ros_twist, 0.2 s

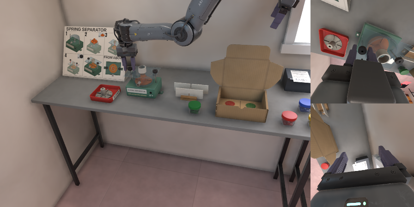R 304 -57 335, 28 19 -94, 89 -43 17, 94. L 390 622 135, 1 -1 -100, -24 -97 0, 33. Base. Camera -763 559 697, 82 -4 -57, -9 -99 -7

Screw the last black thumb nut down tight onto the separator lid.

right_twist: {linear: {x: 0.000, y: 0.000, z: 0.000}, angular: {x: 0.00, y: 0.00, z: 0.00}}
right_gripper: {position: 0.094}
left_twist: {linear: {x: 0.002, y: 0.000, z: 0.000}, angular: {x: 0.00, y: 0.01, z: 1.99}}
left_gripper: {position: 0.033}
cmd_vel: {linear: {x: 0.000, y: 0.000}, angular: {z: 0.00}}
